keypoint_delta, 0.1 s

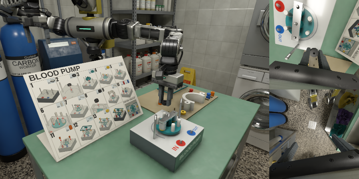R -505 126 918, 0 100 0, 96 0 -29, 110. L 124 310 597, 0 100 0, -73 0 68, 25. Base. Camera 440, 0 40 92, 100 -1 0

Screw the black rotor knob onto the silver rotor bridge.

R500500500500501500500501500 L493478453517500482483500519 B500500500
